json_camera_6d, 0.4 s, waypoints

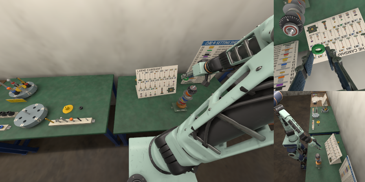R 344 -101 625, -6 8 99, -99 9 -7, 37. Base. Camera 805, 0 -63 -78
{"arm": {"position": [0.344, -0.101, 0.625], "rotation": [0.099, 0.992, -0.078, -0.993, 0.093, -0.071], "gripper": 0.037}, "base": [0.000, 0.000, 0.000]}

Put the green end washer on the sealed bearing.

{"arm": {"position": [0.405, -0.072, 0.609], "rotation": [0.084, 0.994, -0.065, -0.995, 0.080, -0.061], "gripper": 0.000}, "base": [0.000, 0.000, 0.000]}
